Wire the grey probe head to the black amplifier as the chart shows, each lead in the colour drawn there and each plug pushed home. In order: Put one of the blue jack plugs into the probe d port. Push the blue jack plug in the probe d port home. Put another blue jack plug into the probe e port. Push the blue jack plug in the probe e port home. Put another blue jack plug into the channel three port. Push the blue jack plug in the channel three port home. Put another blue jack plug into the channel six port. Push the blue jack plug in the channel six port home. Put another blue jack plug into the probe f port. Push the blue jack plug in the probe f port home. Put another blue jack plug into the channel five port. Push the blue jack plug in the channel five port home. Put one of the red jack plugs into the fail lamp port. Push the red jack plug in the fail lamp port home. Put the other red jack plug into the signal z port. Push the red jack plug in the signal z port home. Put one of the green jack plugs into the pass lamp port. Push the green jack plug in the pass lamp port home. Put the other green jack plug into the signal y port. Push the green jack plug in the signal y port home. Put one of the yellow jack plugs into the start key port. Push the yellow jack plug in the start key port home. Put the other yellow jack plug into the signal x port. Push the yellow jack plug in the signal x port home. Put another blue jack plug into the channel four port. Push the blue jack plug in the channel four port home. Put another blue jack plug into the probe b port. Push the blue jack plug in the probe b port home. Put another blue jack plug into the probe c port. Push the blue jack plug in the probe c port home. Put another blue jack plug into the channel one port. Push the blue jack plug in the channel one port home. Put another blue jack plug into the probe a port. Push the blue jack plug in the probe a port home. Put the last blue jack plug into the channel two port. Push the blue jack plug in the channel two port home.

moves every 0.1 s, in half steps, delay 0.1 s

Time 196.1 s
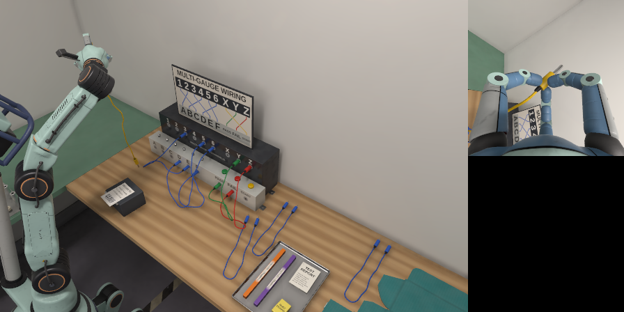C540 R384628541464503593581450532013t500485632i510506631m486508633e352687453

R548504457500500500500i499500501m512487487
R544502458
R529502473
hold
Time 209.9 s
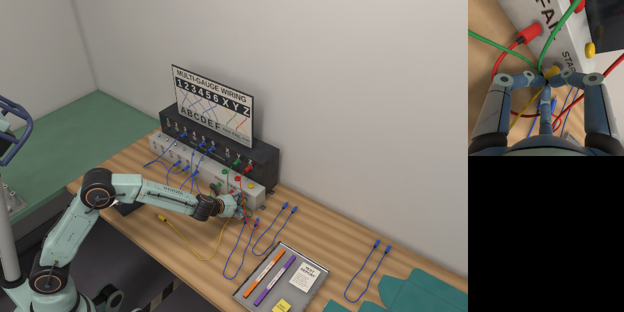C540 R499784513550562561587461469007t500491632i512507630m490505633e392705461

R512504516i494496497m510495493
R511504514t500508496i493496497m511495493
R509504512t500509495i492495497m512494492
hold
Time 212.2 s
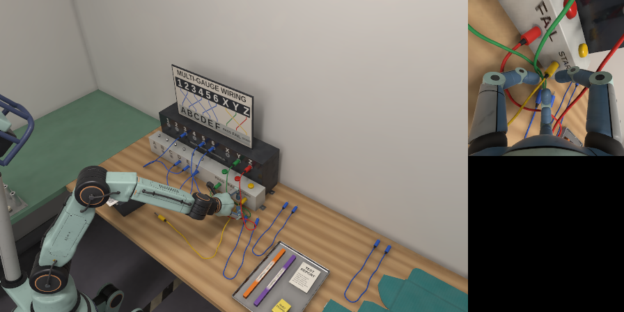C540 R494777510550562561587461469026t500480633i520511633m483510632e383699459

R442428488495476505500
R442436477491462506500
R433460473487448507500
R421482476485440507500
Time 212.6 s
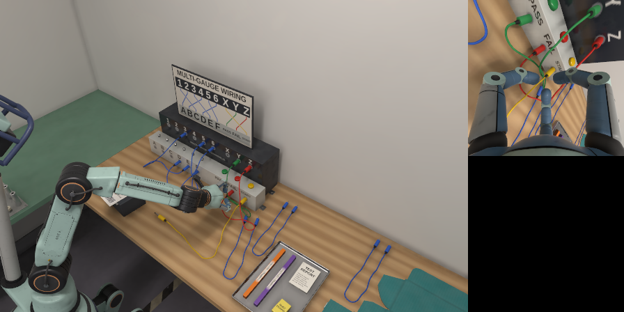C540 R481763506534566567592462490025t500480633i518511633m483510632e376695456

R418496478485438505500
R418500480484438503500
R416502481484436503500
R416500481484436501500
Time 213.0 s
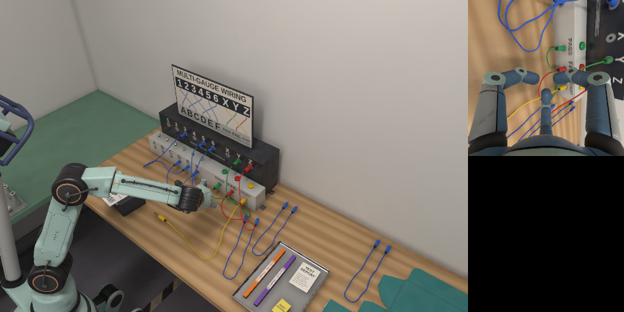C540 R462762501502574567587466536025t500480633i518511633m483510632e376694454

R416500481484438499500
R414502481485436497500
R413508483485436495500
R418522490485438495500
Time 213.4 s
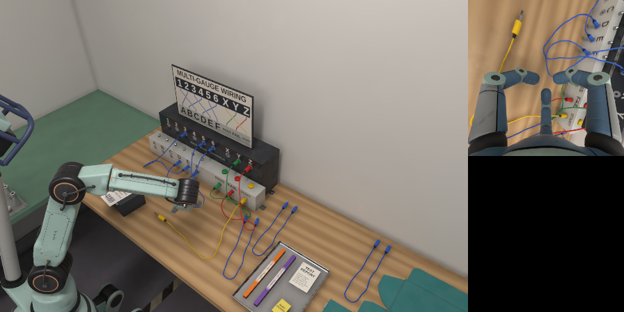C540 R443762497475581553560470574025t500480633i518511633m483510632e372693455

R431546500489446494500
R449568509491458496500
R468566513493472497500
R482552512497484496500
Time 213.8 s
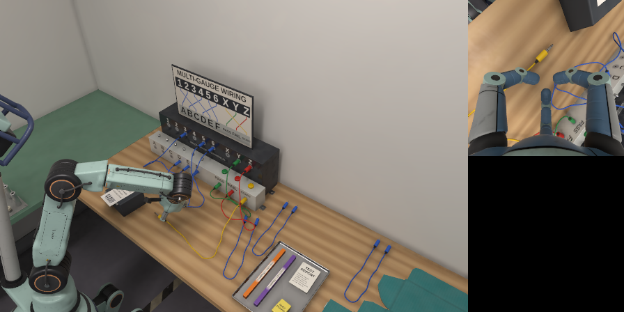C540 R429773497463586536529475592025t500480633i518511633m483510632e371693458

R491528506500494498500
hold
R500502500
hold
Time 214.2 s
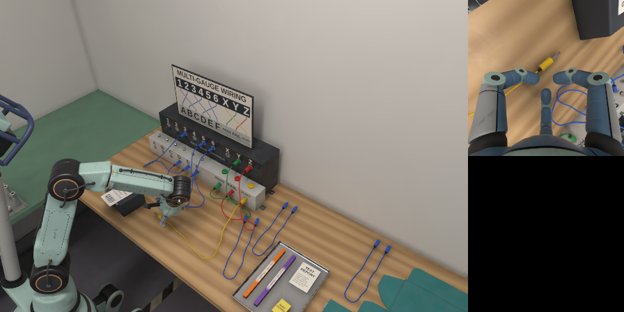C540 R427778498462586533525475593025t500480633i518511633m483510632e371693458

hold
hold
R488516511500498500500
R474536522
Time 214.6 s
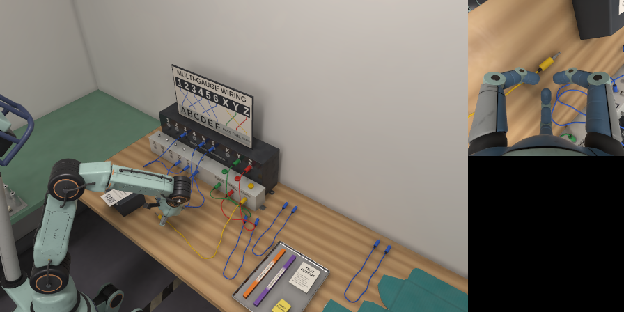C540 R426780499462586533524475594025t500480633i518511633m483510632e371693458

R468544525500498500500
R473542520500498500500
R484538513
R495532505
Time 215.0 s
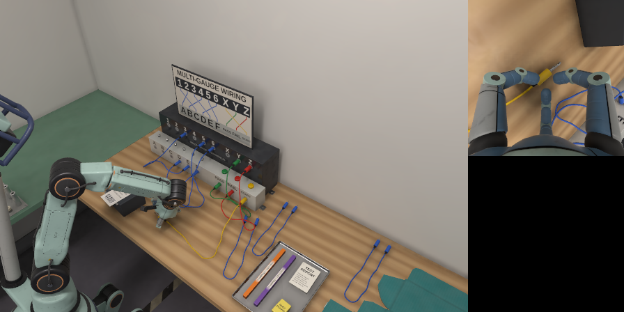C540 R421789503461586533523475594025t500480633i518511633m483510632e371694460

R498524500
R500518500t500504500i495497500m504497500
R500512500
Rt500504500i499500500m504497500
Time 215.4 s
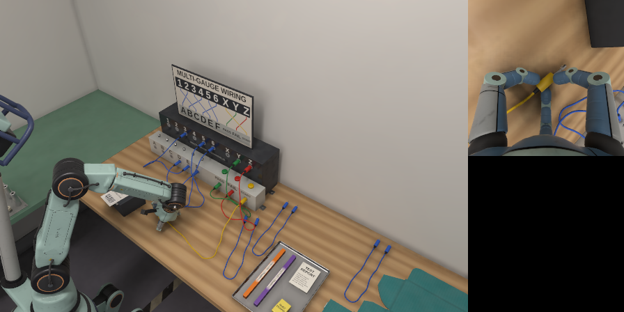C540 R420792503461586533523474594021t500483633i518510633m485509633e372694460

R500510500t500504500m499500500
R500512500t500500499i497499499m503498498
Rt500501498i494496497m505497496
R500512500
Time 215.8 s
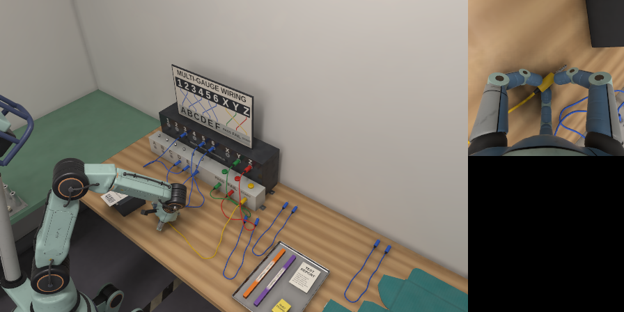C540 R420793503461586533523474594020t500485632i519511631m486509632e372694460

Ri494496498
Rt500501500i494497500m504497498
hold
hold
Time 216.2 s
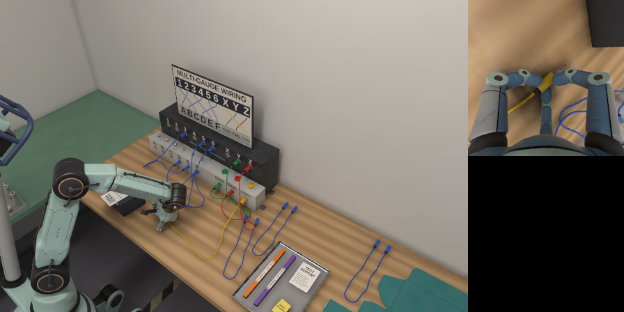C540 R420793503461586533523475594018t500485631i517509630m487509632e372694460

R500496500i497498501
R500480500
R502468498i498500501m503496498
R503460495500502500500t500504498i498500500m504495497
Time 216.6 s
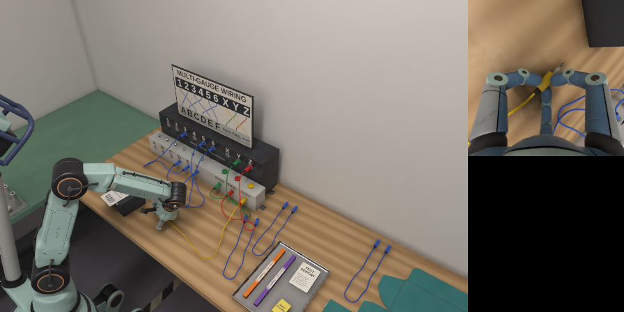C540 R421789503462586533523475594016t500484632i514508631m487508632e371694460

R509450492500506500500i498499500
R516436487500510500500m505495497
R523416481502512502500t500505497i498498499m506494496
R526404478502516502500t500506496i497498498m507493495
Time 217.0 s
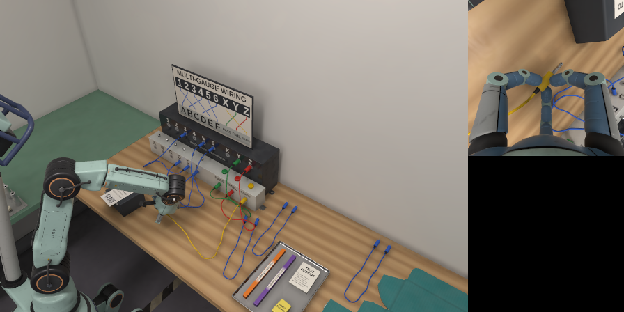C540 R424775500464586536530474592015t500484632i513507631m487508632e367691457

R533398483500522502500t500507496i497498498m508493494
R539400492503528504500t500508495i497498498m508492493
R550414512505538505500i497498499m509491493
R562428532505550505500t500508494m509490492
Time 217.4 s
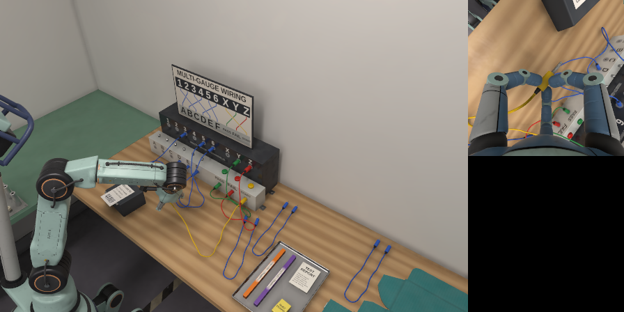C540 R433754499471585544549474583013t500485632i511506629m488508632e366691456

R568450551507556503500t500509494i497498499m510489491
R571468565509558502500t500510493m510489490
R568484574509560502500m510488490
R569496577508560500500
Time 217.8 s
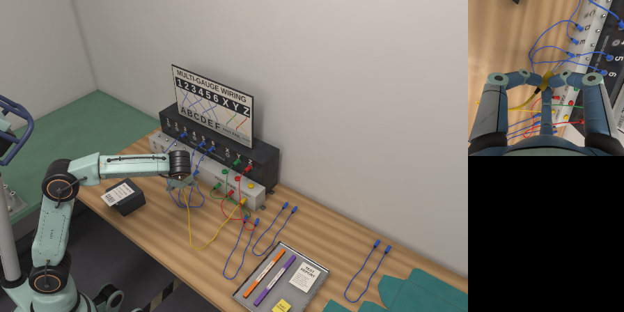C540 R448746512490582556579473554012t500485632i511506629m488508632e369692457

R568498580508562498500
R566500580508560498500
R566500580509560496500
R568504580507560496500i499499500m510487489
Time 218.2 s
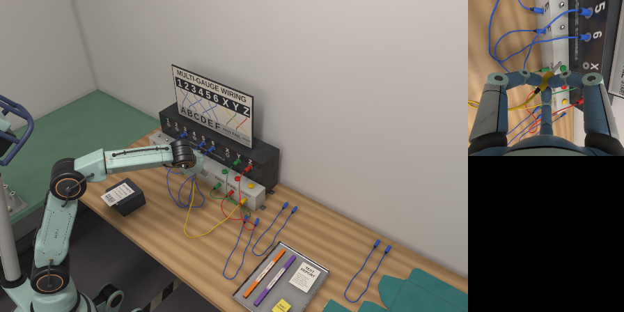C540 R463746530516580558595471514012t500485632i511506629m488508632e372694461

R563516579507558496500
R558534574507552494500
R540546553505536495500i500499502m510486489
R523548530504520497500
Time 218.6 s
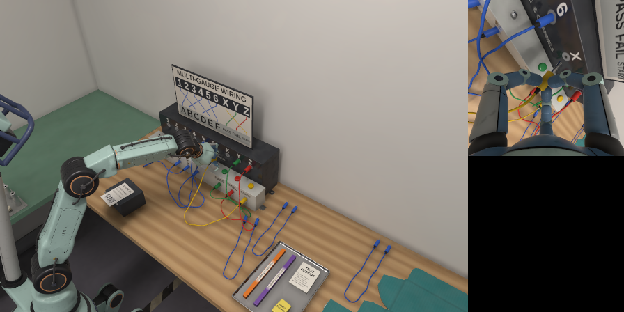C540 R476752544538578551593469479012t500484632i511506629m488508632e377699467

R509532512
R503512504502502498500t500509493i502501502m508488490
Rt500507494i503501502m507490492
Rt500508494
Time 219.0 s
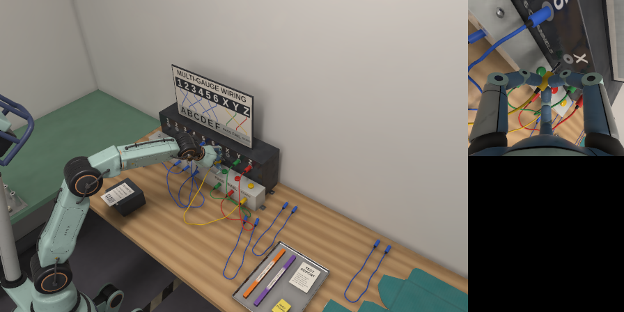C540 R477756545540577550591468475013t500484632i512506631m487508632e378699468

Rt500509493m508490492
R507500505
R512498508
R514498507
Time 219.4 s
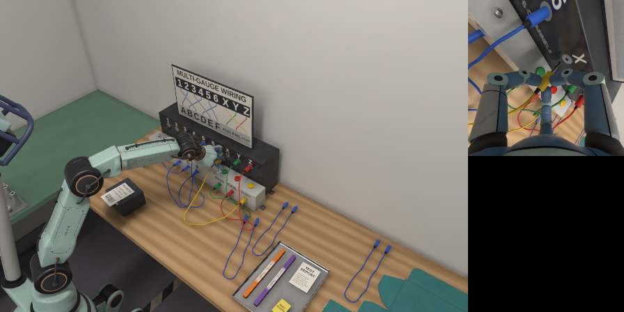C540 R478756546540577550591468475014t500484632i513507632m488508632e379700469

R511498506
R509500504
R508500507
R506498509
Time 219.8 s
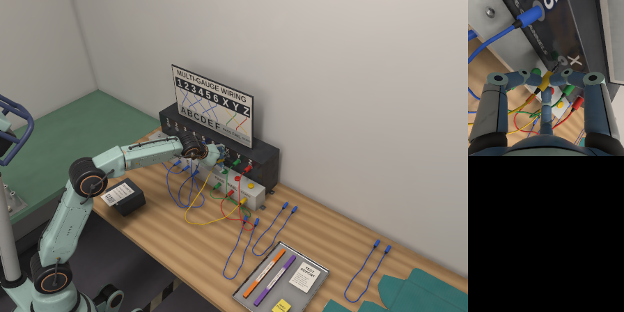C540 R481756547540577550591468475014t500484632i513507632m488508632e381702470

R506498509
R506500507
R503500505502502500500
R501500504507504494500
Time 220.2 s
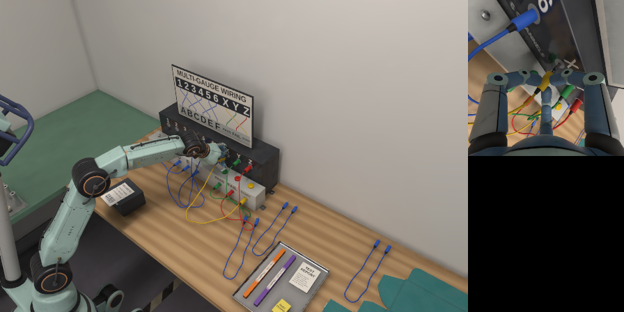C540 R482756549541576550591468474014t500484632i513507632m488508632e382703471

R498500502514508489500
R498500502512506491500t500507496i495498496m506492495
R498498502507504494500t500505497i496499497m505494496
R503500505505504495500
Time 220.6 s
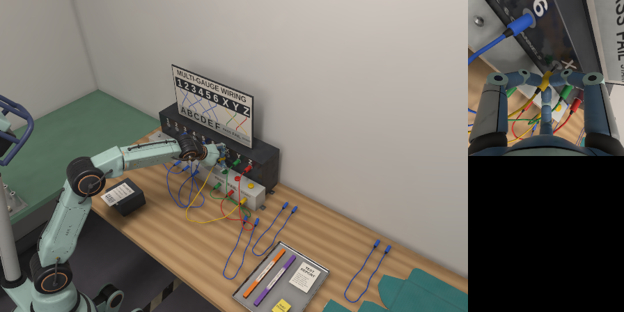C540 R482756550547570554588465468012t500484632i510506630m488508632e379701469

R504500507505504495500
R506500509507504494500
R506500511509504494500t500507496i499499499m506492495
Rt500508495i498499498m507491493
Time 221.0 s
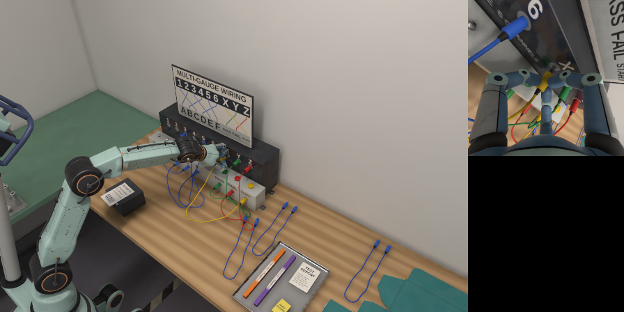C540 R483755551552565556586463464012t500484632i510506629m487508632e378700469

Rt500509495i497498498m508491493
Rt500510494i496498498m509490492
Rt500510493i496498497m510489490
Rt500511493i497498498m511488490
R500502500
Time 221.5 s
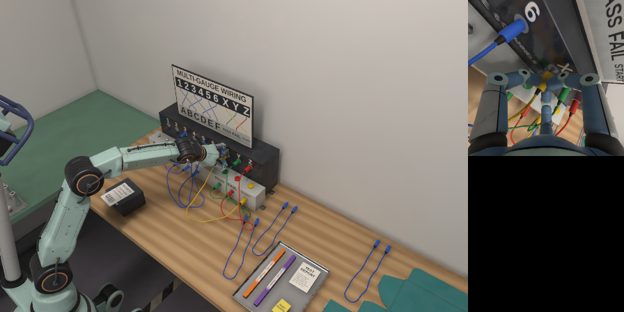C540 R483755552552564556585463463010t500484632i507504627m488508632e378700469

R498502498t500508495i498499499m509492493
Rt500503498i499500500m503497498
Rt500499500i501501500m499500500
Rt500496500i503502501m497501500
hold
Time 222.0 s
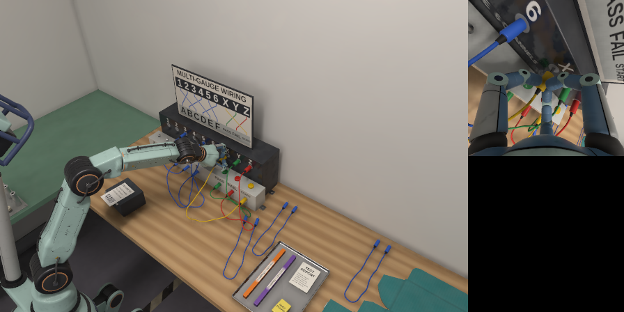C540 R483756552552564556585463463011t500484632i507505627m487509633e378700469

Ri503501500
hold
hold
hold
R494500493500496500500
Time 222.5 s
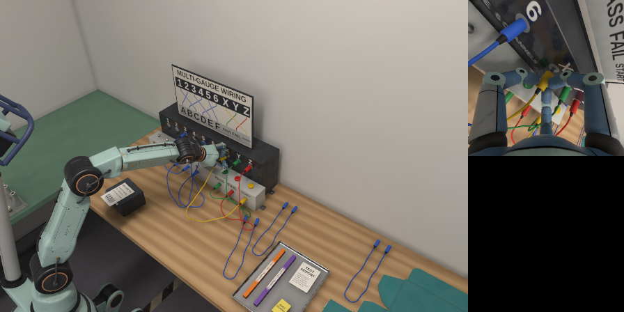C540 R482756551552564556585463463017t500481632i511506627m485510633e378700469

R489502486500492500500
R487504484498490498500
R488508484498490498500i502502502m499500500
R494506489i504503504
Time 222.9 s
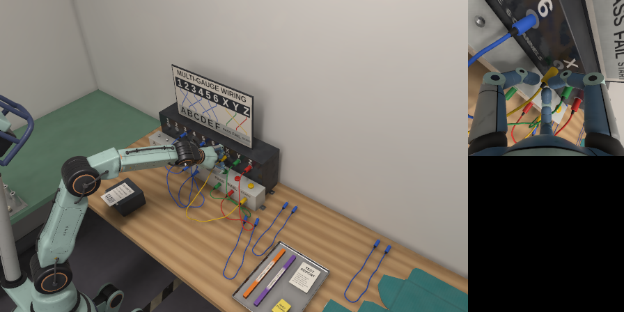C540 R480757548549565559587462469018t500480632i511506627m485510633e376698467

R497502496i505503504
Ri504502503m499500500
Rt500506501i499499503m504497500
hold
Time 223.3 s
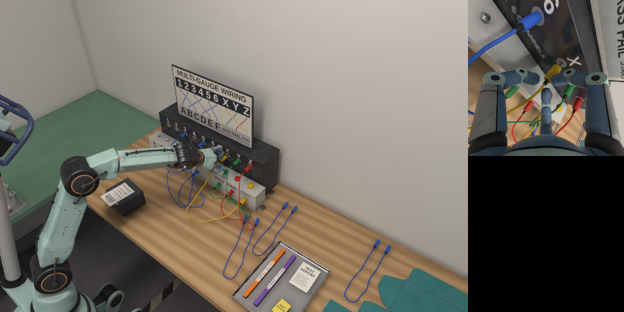C540 R479757548548565559588462470020t500482633i515509632m484509633e376698467

Rt500505500i496498501m504497500
Rt500505500i501500500m505497500
Rt500505500m505497500
Rt500505500m505497500
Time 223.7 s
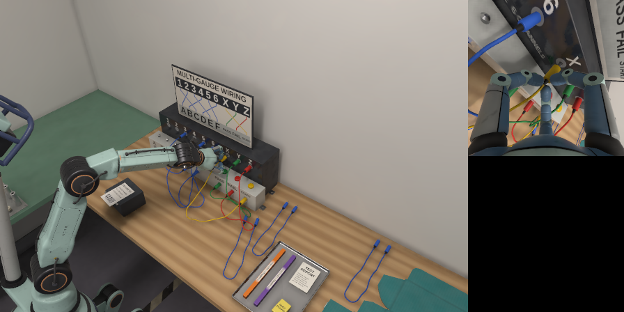C540 R479757548548565559588462470010t500489633i514508633m490506633e376698467

Rt500500499i499500499m501500499
Rt500504497i493496497m506496496
Rt500508494i488493493m511494491
Rt500507496i491495495m509495494
Rt500503498i495497498m505497497
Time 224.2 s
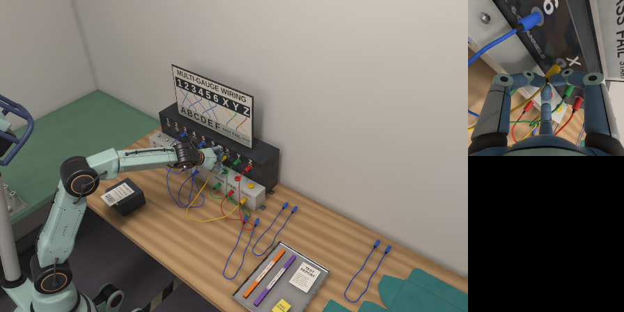C540 R479757548548564559588462470007t500490633i513507632m492505633e376698467

Rt500503498
hold
Rm505497496
R503500504
R505500505
R506500509
R508502511
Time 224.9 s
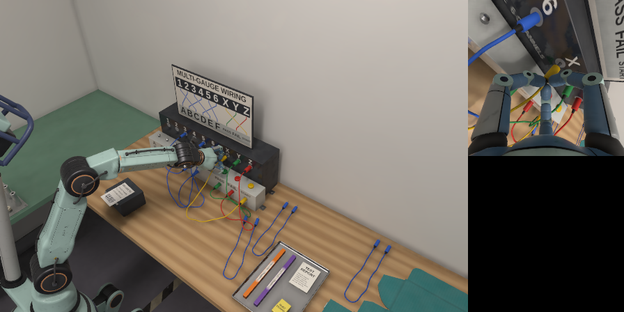C540 R480756548548564559588462470006t500490633i512506631m491505633e376698467

R511502512
R511504514
R513504516
R514504518
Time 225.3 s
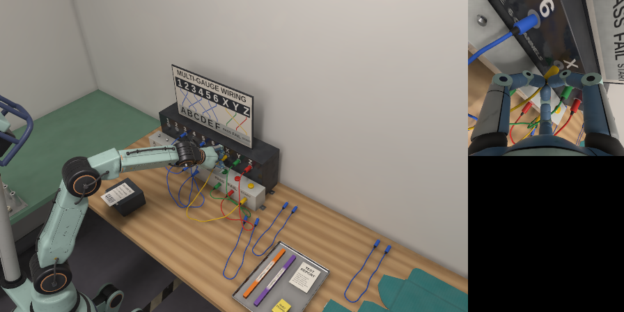C540 R481756549548565559588462470006t500490632i510506630m490504632e377699468

R516506517
R513506516
R513506516
hold
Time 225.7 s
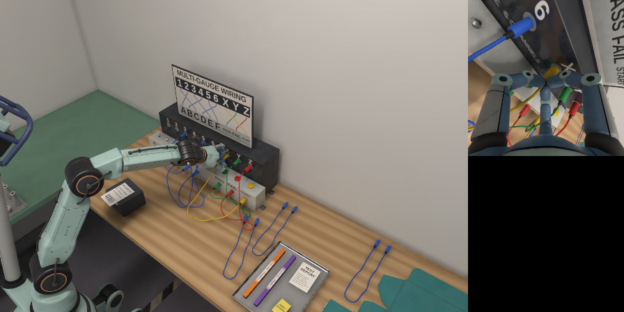C540 R482756551548565559588462470006t500490632i510506630m490504632e379701469

R508506511
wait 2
R503504504
R498504498
Rt500502499i499500500m504499498
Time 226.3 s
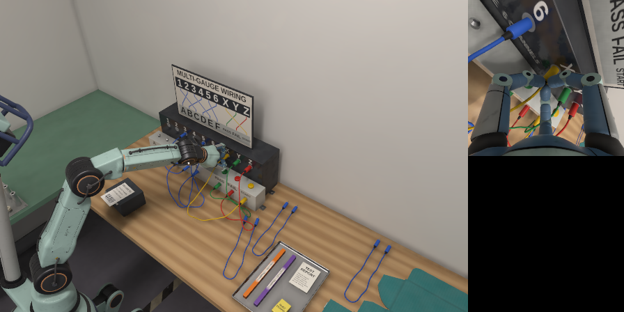C540 R482756551548564559588462470006t500490632i510506631m490505632e378700469

R500502500t500497500i501500501m499501499
Rt500494500i503501501m496502500
Rt500494500i503501502m496502500
Rm496502500
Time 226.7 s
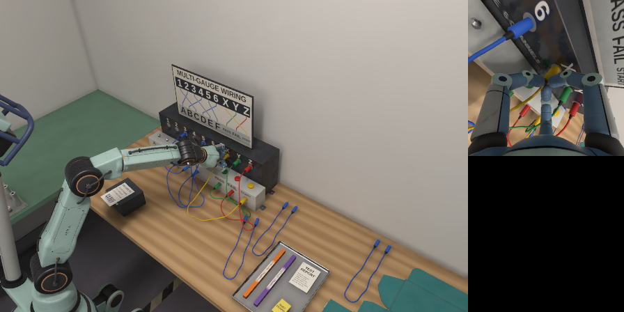C540 R482756551548565559588462470011t500486632i512507632m489507632e378700469

R500500500t500496500i504502501m496502500
R495494495i504503501
R489486486i503502500
R483472475i501501500
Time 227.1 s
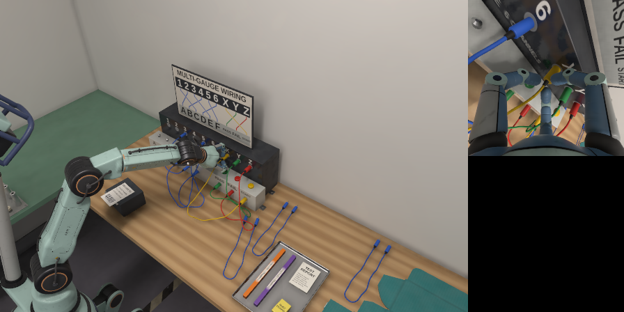C540 R481755550548565559588462470021t500482632i516509633m484509632e377699468

R480466461498498502500
R483472438495496505500
R493486416493494506500
R502502403493492506500
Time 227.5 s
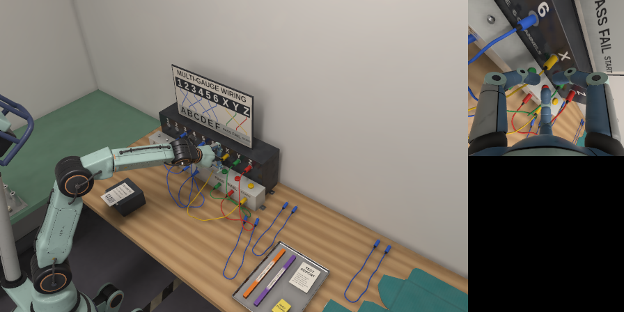C540 R477750539546567559589463472022t500482632i517510633m484509632e371694462

R507514398491492506500
R512518399491492506500
R512520399491492506500
R512522401489494506500
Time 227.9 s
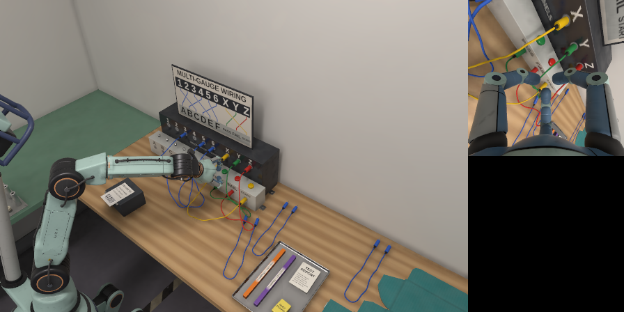C540 R479752517539571558592466480022t500482632i517510633m484509632e371693458

R512520401489494506500
R512518401491492506500
R510518400491492506500
R512520399489494506500
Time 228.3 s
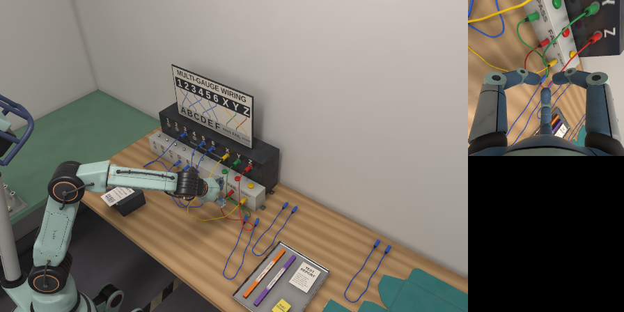C540 R481756495533577555594469487022t500482632i517510633m484509632e375694454

R510520402489492504500
R512520401489492504500
R512520399491494506500
R512520399491492506500
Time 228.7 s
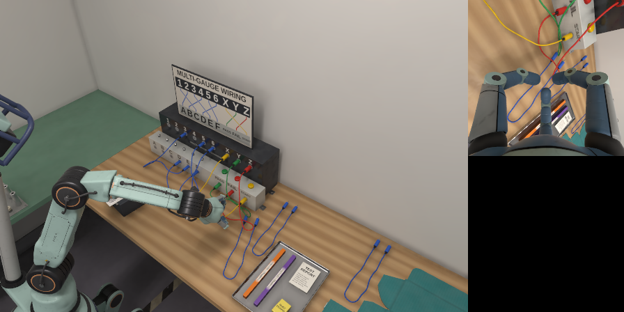C540 R483761473527582551596471495022t500482632i517510633m484509632e381696449

R511526406489492504500
R514550432491494504500
R517572462493494504500
R514570491494496501500
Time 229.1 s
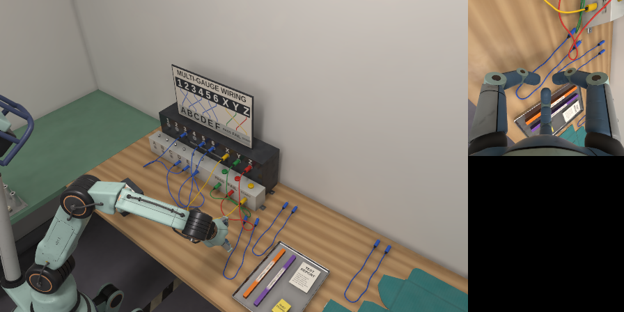C540 R486769456522585548597474502022t500482632i517510633m484509632e389700444

R508554509496498501500
R502528512
hold
hold
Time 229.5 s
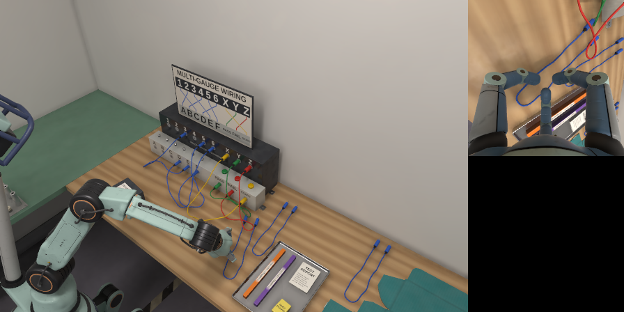C540 R487779457520586546597475504022t500482632i517510633m484509632e392702445

hold
R509518514500506500500i499499499
R518536529500510500500t500503499i496498498m503498498
R521544532500512500500t500500501i500499500m501500500
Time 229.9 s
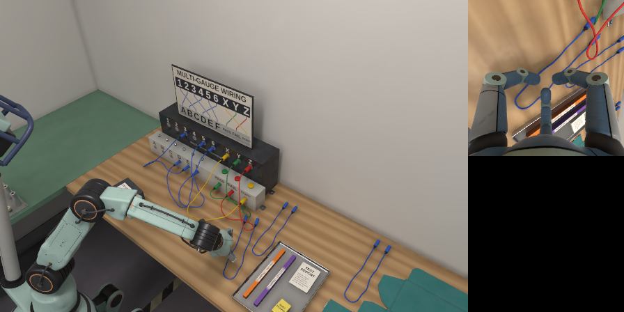C540 R489783460522587545597475500020t500482632i516509632m484509632e393703446

R518542529500510500500t500502499i498498499m503499499
R510536516500506500500t500499501i500500501m499501501
R504534507
R502524502
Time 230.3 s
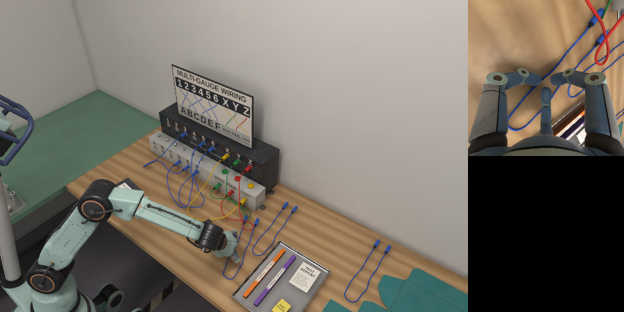C540 R492791464524587544597476496018t500483633i515508632m485509632e396705447

R500518500t500505500i496498500m504498500
R500510500
R500506500t500505500i495497500m504497500
R502506500t500504500i496497500m504497500
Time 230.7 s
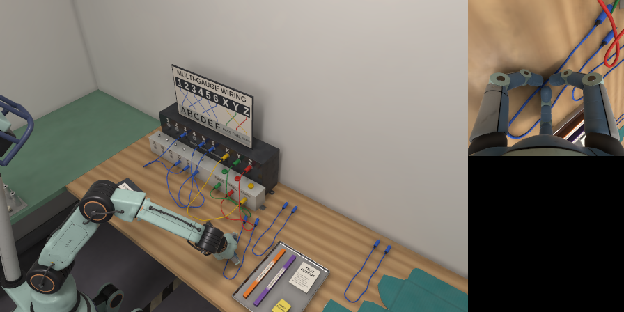C540 R492793464524587544597476495010t500487632i511506633m489507632e396706447

Rt500504500i496497500m504497500
R500506500t500504500i495497500m504497500
R500508500t500504500i495498500m504497500
Rt500504500i495498499m504497500
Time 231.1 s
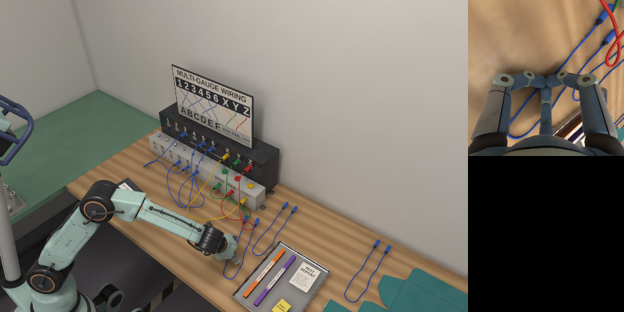C540 R492794464524587544597475495000t500492632i507504634m493505633e396706447

Rt500505500i494497499m504497500
Rt500505500m504497500
Rt500506499i494496498m505496499
Rt500504498i494496495m504496497
Rt500508494i488493490m510493492
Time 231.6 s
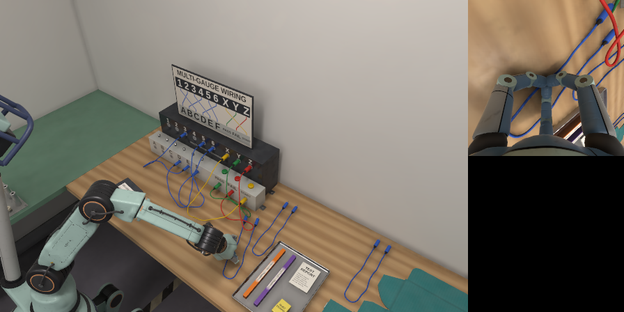C540 R491793463524587544597475495000t500494634i506504636m494505634e396706447

Rt500511491i484490485m514491487
R498508502500502500500t500512491i484490485m515490487
R478506503496506503500
R456504503493512506500
R441504502491516506500
